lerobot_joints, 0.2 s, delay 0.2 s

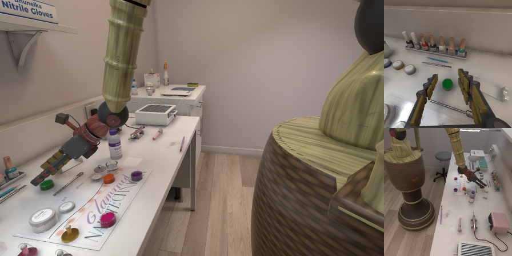R joints -31 47 28 85 136 36 17, 623 488 49, 36 69 -63, 89 -46 1, 56. Torso joints 264. Camera -33 423 373, 77 -55 -34, -58 -82 0
{"j1.pos": -30.9, "j2.pos": 47.4, "j3.pos": 28.1, "j4.pos": 84.8, "j5.pos": 135.6, "j6.pos": 35.8, "j7.pos": 16.9, "grip.pos": 43, "t1.pos": 264.1}

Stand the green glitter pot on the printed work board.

{"j1.pos": -30.8, "j2.pos": 48.1, "j3.pos": 29.0, "j4.pos": 84.3, "j5.pos": 136.8, "j6.pos": 36.9, "j7.pos": 15.2, "grip.pos": 41, "t1.pos": 264.1}
